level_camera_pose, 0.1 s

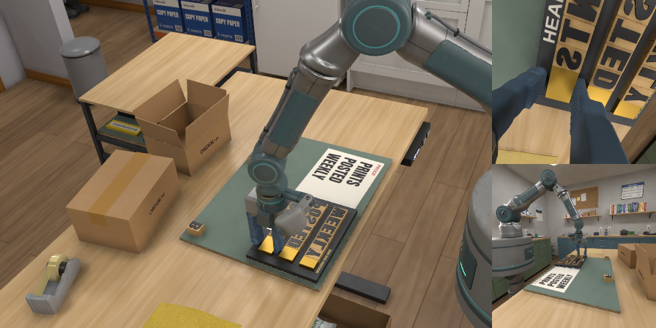R -25 943 880, 0 100 0, 87 0 -50, 39. Base. Camera 982, -6 62 78, 99 10 0
R494736470500600500587500450039 B500500500

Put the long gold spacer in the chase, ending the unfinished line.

R494734470
